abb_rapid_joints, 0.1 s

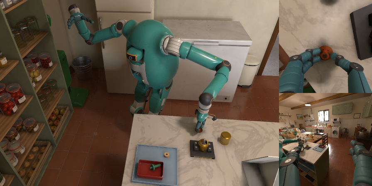R joints 42 55 32 118 -60 76 -104, 383 -231 514, 34 94 -7, 94 -34 1, 126, tips 0 -75 146, 12 74 147, -12 74 147. L joints -38 59 37 110 -108 85 6, 149 594 28, -1 -1 -100, 96 27 -1, 26, tips 0 22 145, 12 -21 147, -12 -21 146. Torso joints 469. Base. Camera 1023 1030 1047, -52 -58 -63, -74 68 -2
T_ROB_R: MoveAbsJ [41.8,55.4,32.1,117.8,-60.4,75.8,-104.2], vmax, fine, tool0;
T_ROB_R: g_MoveTo 126.1;
T_ROB_R: Set_thumb [0.0,-74.9,145.6];
T_ROB_R: Set_index [11.5,73.6,146.7];
T_ROB_R: Set_middle [-11.5,73.6,146.7];
T_ROB_L: MoveAbsJ [-37.7,59.2,37.5,110.3,-108.2,84.9,6.1], vmax, fine, tool0;
T_ROB_L: g_MoveTo 25.8;
T_ROB_L: Set_thumb [0.0,21.9,145.3];
T_ROB_L: Set_index [11.5,-21.0,146.6];
T_ROB_L: Set_middle [-11.5,-20.9,146.5];
Set_torso [468.7];
Set_base [0.0,0.0,0.0];

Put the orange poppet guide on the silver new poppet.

T_ROB_L: MoveAbsJ [-37.7,59.2,37.5,110.4,-108.3,84.9,6.1], vmax, fine, tool0;
T_ROB_L: g_MoveTo 16.9;
T_ROB_L: Set_thumb [0.0,17.6,145.3];
T_ROB_L: Set_index [11.5,-16.6,146.5];
T_ROB_L: Set_middle [-11.5,-16.5,146.5];
